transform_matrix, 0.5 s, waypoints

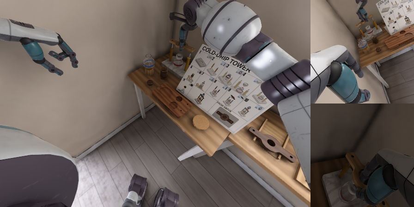R 922 108 196, -1 1 -100, 99 16 -1, 13, tips 22 42 153, 29 74 154, 7 76 154. L 420 479 293, 0 0 -100, -94 35 0, 22, tips 21 -29 154, 22 -87 155, 9 -55 93. Base. Camera 219 25 556, 52 19 -83, 35 -94 0
right matrix: -0.163 0.987 -0.008 0.922 0.987 0.163 0.011 0.108 0.013 -0.006 -1.000 0.196; gripper: 0.013; thumb: 0.022 0.042 0.153; index: 0.029 0.074 0.154; middle: 0.007 0.076 0.154
left matrix: -0.349 -0.937 0.002 0.420 -0.937 0.349 0.002 0.479 -0.003 -0.001 -1.000 0.293; gripper: 0.022; thumb: 0.021 -0.029 0.154; index: 0.022 -0.087 0.155; middle: 0.009 -0.055 0.093
base: 0.000 0.000 0.000

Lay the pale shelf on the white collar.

right matrix: -0.135 0.991 0.002 0.920 0.991 0.135 0.015 0.107 0.015 0.004 -1.000 0.192; gripper: 0.000; thumb: 0.024 0.064 0.145; index: 0.029 0.059 0.149; middle: 0.007 0.065 0.150
left thumb: 0.022 -0.029 0.154; index: 0.023 -0.086 0.155
base: 0.000 0.000 0.001
